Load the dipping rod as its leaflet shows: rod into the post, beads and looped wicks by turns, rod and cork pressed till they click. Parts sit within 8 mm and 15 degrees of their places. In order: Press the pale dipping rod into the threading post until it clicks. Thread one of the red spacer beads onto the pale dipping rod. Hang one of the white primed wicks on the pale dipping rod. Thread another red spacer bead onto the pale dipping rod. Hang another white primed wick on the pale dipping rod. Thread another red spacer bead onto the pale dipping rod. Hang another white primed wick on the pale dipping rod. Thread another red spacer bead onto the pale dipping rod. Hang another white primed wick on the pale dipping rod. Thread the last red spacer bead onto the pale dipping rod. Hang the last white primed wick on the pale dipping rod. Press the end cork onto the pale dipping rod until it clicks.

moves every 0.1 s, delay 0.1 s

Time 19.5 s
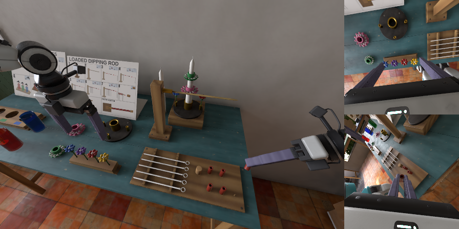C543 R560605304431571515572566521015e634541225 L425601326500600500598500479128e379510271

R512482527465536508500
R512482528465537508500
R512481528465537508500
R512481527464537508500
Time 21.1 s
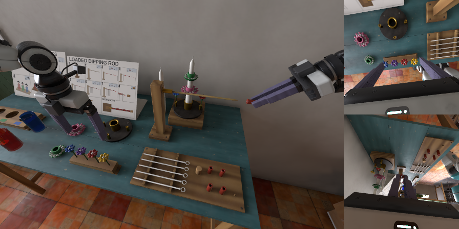C543 R570579344431571516477500403015e617526258 L425601326500600500598500479128e379510271

hold
hold
hold
R495500500
R490499501
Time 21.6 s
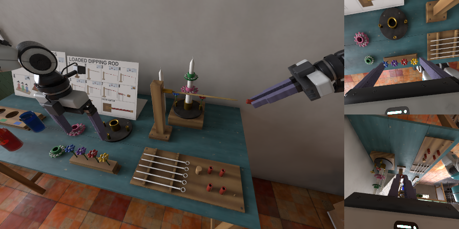C543 R569579344431571516477500403015e617526258 L425601326500600500598500479128e379510271

R488499502
R488500503
R488500503
R488500503
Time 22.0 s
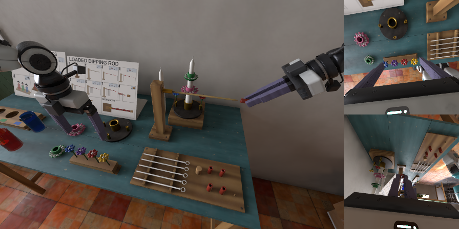C543 R564579345431571516477500403015e616525259 L425601326500600500598500479128e379510271

R489500503
R489500503
R488500503
R487500503
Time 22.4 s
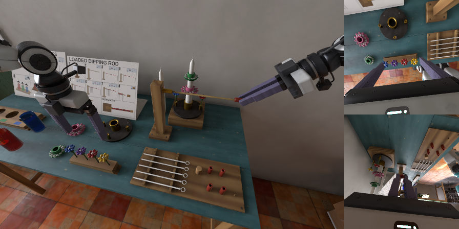C543 R560578346431571516477500403015e614525260 L425601326500600500598500479128e379510271

R485500503
R481500504
R476500506
R472500507
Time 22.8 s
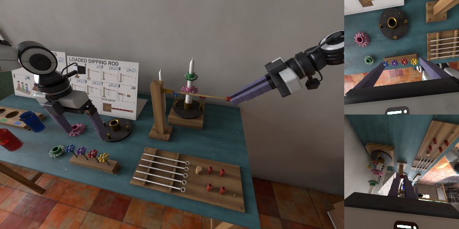C543 R551578348431571516477500403015e612524263 L425601326500600500598500479128e379510271

R466500508e484494513
R462500509
R459500510 L499500500
R457500510
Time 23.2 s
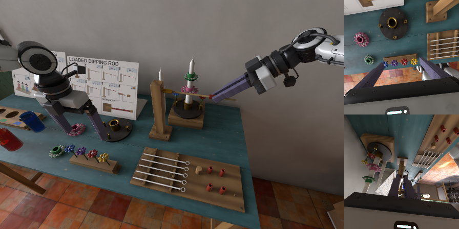C543 R536579351431571516478500403015e605522268 L425601326500600500598500479128e379510271

R458500510
R460500510
R464500508
R469500507
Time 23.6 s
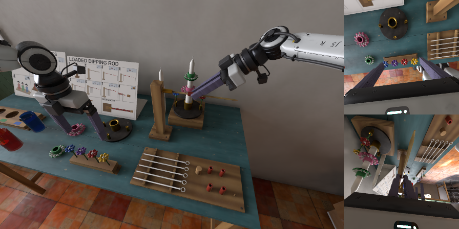C543 R518579355431571516478500403015e594522275 L424601326500600500598500479128e379510271

R475500506
R480500505
R486500504
R490500502500500501511
